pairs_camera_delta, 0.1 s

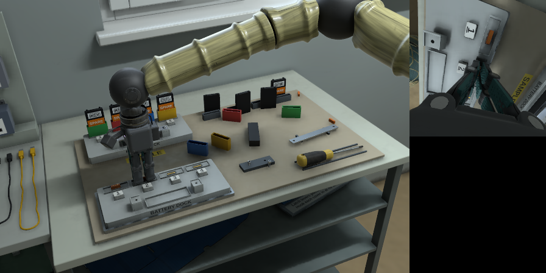R -150 90 1009, 5 84 54, -36 -49 79, 6. Base. Camera 667, -5 -84 -54

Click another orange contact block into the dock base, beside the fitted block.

position x=+0 y=+7 z=+5 rotation rx=-0.1 ry=+0.1 rz=-0.1 grip=-6 | base forward=+0 left=+0 turn_left=+0.0
